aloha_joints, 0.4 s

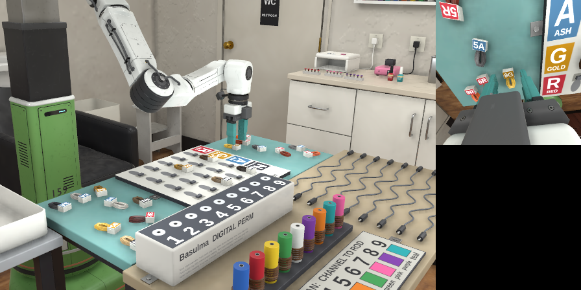R joints 20 46 -106 116 44 -98 97, 623 283 38, 0 0 -100, 3 -100 0, 50. Torso joints 530. Base. Camera 1502 -888 494, -60 73 -31, 77 64 2
[0.357, 0.798, -1.844, 2.029, 0.772, -1.709, 1.701, 0.53, 0.530, 0.000, 0.000, 0.000]

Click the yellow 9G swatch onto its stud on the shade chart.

[0.362, 0.794, -1.851, 2.025, 0.763, -1.700, 1.696, 0.53, 0.530, 0.000, 0.000, 0.000]
